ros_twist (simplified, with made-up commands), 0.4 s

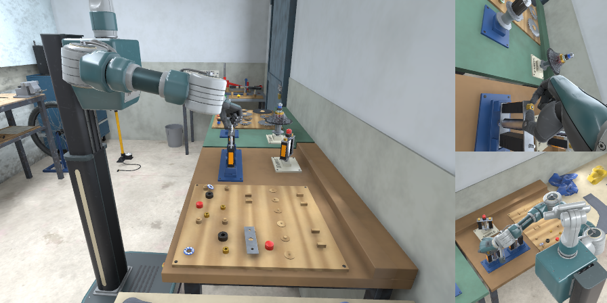R 452 181 107, 29 -18 -94, 53 85 0, 3, tips 18 34 106, 18 60 108, 6 44 74, -10 40 66, -21 39 59. Base. Camera 498 -869 440, -6 92 -38, 100 7 1

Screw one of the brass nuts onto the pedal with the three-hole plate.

twist: {linear: {x: -0.006, y: -0.005, z: -0.002}, angular: {x: -0.02, y: 0.00, z: -1.62}}
gripper: {position: 0.000}
thumb: {thumb_x: 0.003, thumb_y: 0.010, thumb_z: -0.009}
index: {index_x: 0.004, index_y: -0.014, index_z: -0.009}
middle: {middle_x: 0.000, middle_y: 0.000, middle_z: -0.007}
ring: {ring_x: 0.000, ring_y: 0.000, ring_z: -0.006}
little: {little_x: 0.000, little_y: 0.002, little_z: -0.005}
cmd_vel: {linear: {x: 0.000, y: 0.000}, angular: {z: 0.000}}
